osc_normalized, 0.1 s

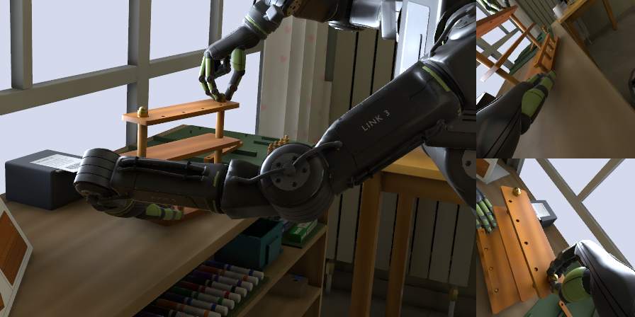R 407 -262 197, 0 0 -100, 100 5 0, 6, tips 9 37 124, 24 55 124, 6 61 126, -10 43 56, -22 42 51. L 517 38 -22, -4 -21 -98, 27 94 -21, 30, tips 56 -104 74, 27 -144 96, 4 -154 101, -18 -145 97, -40 -123 85. Base. Camera 372 1247 469, 0 -97 -26, -100 -1 6

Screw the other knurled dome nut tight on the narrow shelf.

[0.004, -0.003, -0.002, -0.003, 0.002, -0.013, 1.00, 0.000, 0.000, 0.000, 0.000, 0.000, 0.000, 0.000, 0.000, 0.000, 0.000, 0.000, 0.000, 0.000, 0.000, 0.000, 0.000, 0.000, 0.000, 0.000, 0.000, 0.000, 0.69, 0.000, 0.000, 0.000, 0.000, 0.000, 0.000, 0.000, 0.000, 0.000, 0.000, 0.000, 0.000, 0.000, 0.000, 0.000, 0.000, 0.000, 0.000]
